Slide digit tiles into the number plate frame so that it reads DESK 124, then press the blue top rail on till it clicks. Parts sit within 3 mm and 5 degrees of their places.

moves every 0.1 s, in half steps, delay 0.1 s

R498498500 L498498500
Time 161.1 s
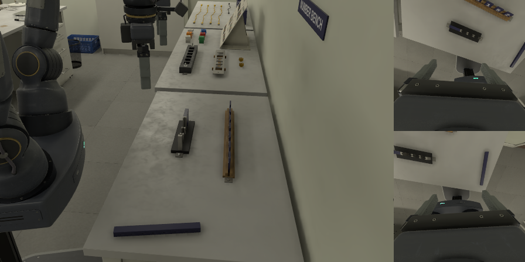C530 R472574437500600500517500401110e421506378 L476572513500600500517500401110e398507522

B501505495
B504517482
R498500502 L498500502 B509532464
B513545449
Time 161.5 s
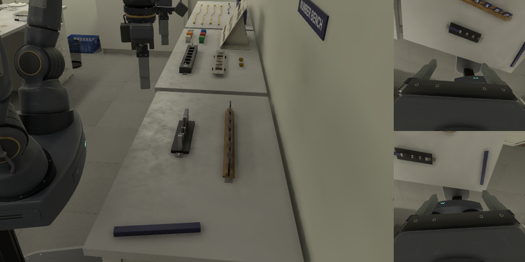C530 R472574438500600500513500401110e420506380 L478571513500600500513500401110e400507524

B516552441
B516553440
B514548446
B511538457
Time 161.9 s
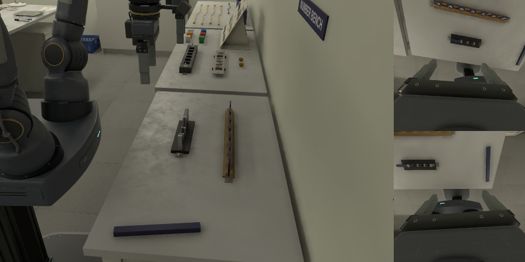C530 R474574445500600500497500400110e413506395 L492572519500600500497500400110e415507540

B506522475
hold
hold
hold
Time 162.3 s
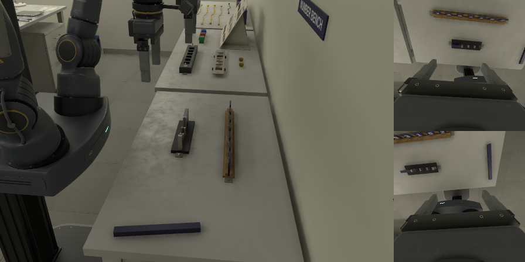C530 R475574447500600500491500400110e410506403 L497572519500600500491500400110e425507548

hold
hold
hold
hold
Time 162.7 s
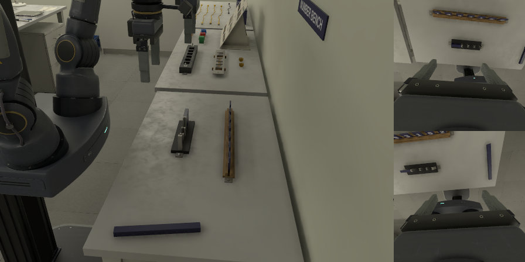C530 R474574447500600500491500400110e410506403 L497572519500600500491500400110e424507548

hold
R499506490500500500460 L502504496500496500460
R500518480500498500460 L507514491500490500460
R502534462500496500460 L514526484500480500460
R504548445500494500500 L520538480500472500500
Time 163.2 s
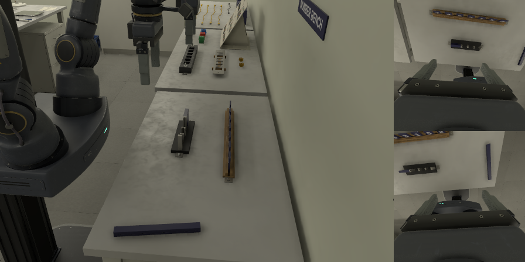C530 R475576445500600500491500400110e410506403 L498573519500600500494500400109e426508547

R506560433500494500460 L525548475500468500460
R505568425500492498460 L529552470500464500460
R507572421500492498468 L531554468500462498460
R507570421500492500500 L529552470500462498460
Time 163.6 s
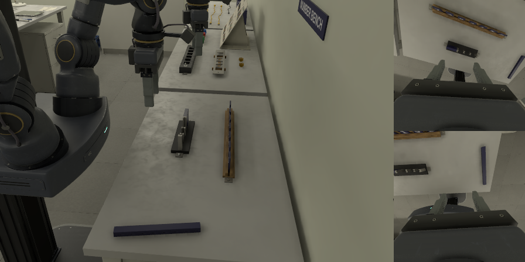C530 R476588432500600500496500400056e408507400 L504583514499600500517500401070e433509543

R505570423500492500500 L529554472500462498460
R505570423500492500500 L531554472500460500500
R507572421500492498500 L531554470500460500463
R507568425498492498500 L531552470500462498500
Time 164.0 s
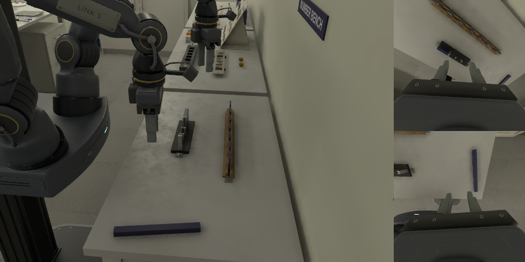C530 R478603416500600501502501400038e411508398 L510594507499600500544500410043e442512538

R506564429498494500500 L529554470500462498500
R505556437500494500500 L529554470500462500500
R503540455 L531554470500462500500
R501524472500496498500 L531554470500462498500
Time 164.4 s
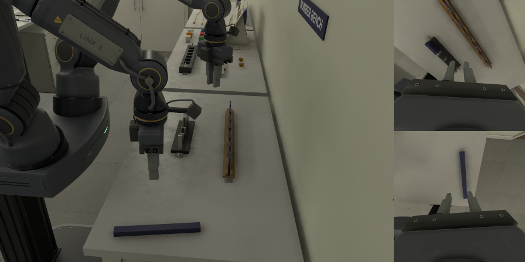C530 R480617401500600500507500400038e417510395 L517606501499600500567501426020e451516531

R499510488 L529552472500462498500
R498502496 L529554472500460500500
L531554472500462500500
L527550475500462498500
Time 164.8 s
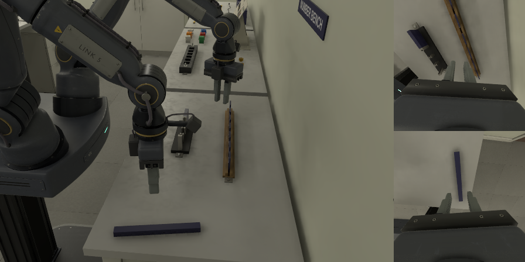C530 R480620397500600500509500400038e419511394 L524617495499600500585501447020e460523522

L522544479500462498500
L516542482500462498500
L515554486500464500500
L511562489500470500500
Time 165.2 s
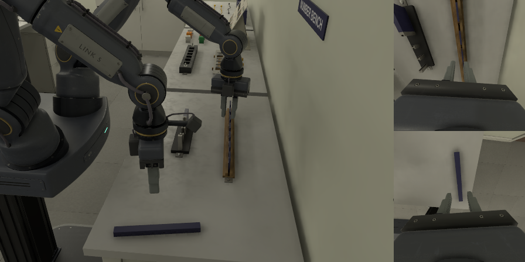C530 R480620397500600500509500400038e419511394 L529628490500600501596500473020e466529515

L505550495500478498500
L502530500500486498500
L500510502
L498504502500498500500
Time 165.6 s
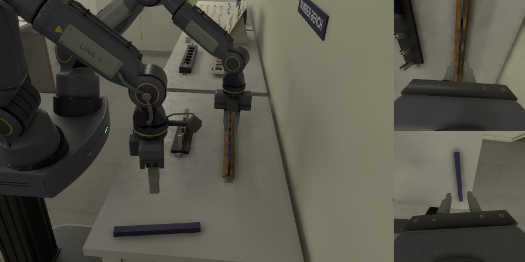C530 R480620397500600500509500400038e419511394 L531638488500600500599500490020e470535511

hold
hold
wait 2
R498498502 L496496502
hold
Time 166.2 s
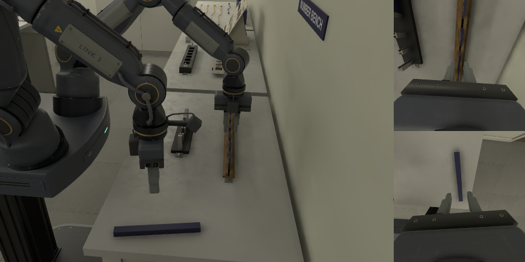C530 R480620397500600500509500400038e419511394 L531638488500600501600500491020e470535511

hold
hold
R498498502 L498504502
L498512502
L498524502
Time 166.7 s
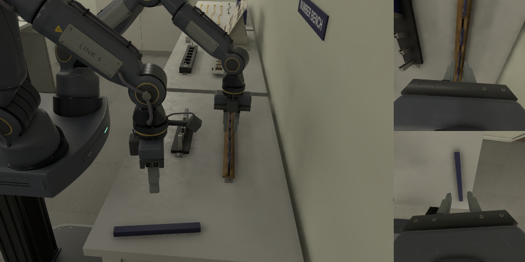C530 R480620397500600500509500400038e419511394 L531638489500600501600500491020e470535511

L500532502
L500528502
L500518502
hold
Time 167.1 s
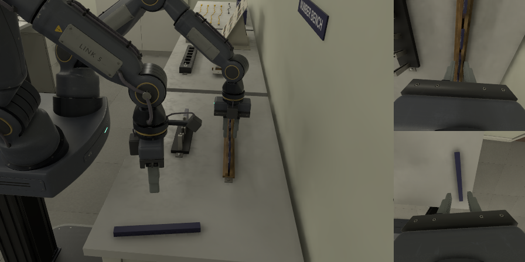C530 R480620397500600500509500400038e419511394 L531644489500600501600500491020e472538510

L498502500
hold
L498498500498500500480
hold
L498498502
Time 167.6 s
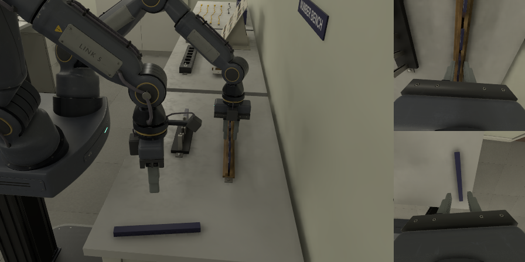C530 R480620397500600500509500400038e419511394 L531645489500600500600500491020e473539510

hold
hold
hold
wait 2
L498486500
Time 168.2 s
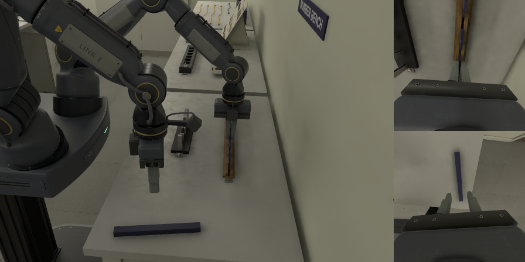C530 R480620397500600500509500400038e419511394 L531645489500600500600500491004e473539511

L498470500
L494442503
L487422508
L464420520
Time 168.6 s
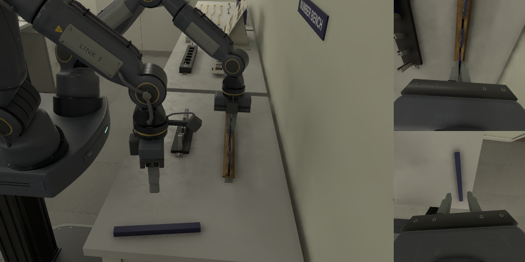C530 R480620397500600500509500400038e419511394 L530637489500600500600500491004e470535511

L438434535
L415460548
L404482555e441444549
L400496558e441452549
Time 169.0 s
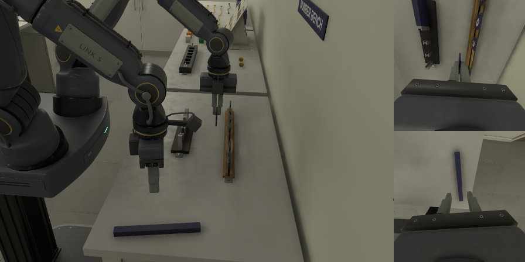C530 R480620397500600500509500400038e419511394 L517626497500600500600500491004e459522518

L402498556e443460545
L407500551e444466541
L420504543
L447514528
